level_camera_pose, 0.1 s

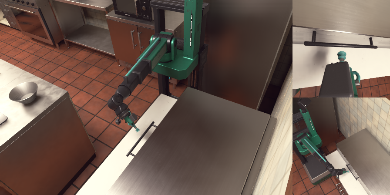R -136 934 703, 57 60 -57, -39 -41 -82, 40. Camera 1121, -7 70 71, 99 10 0
R466734426557560443461459418040

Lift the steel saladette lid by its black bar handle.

R461737424559554440454460420040
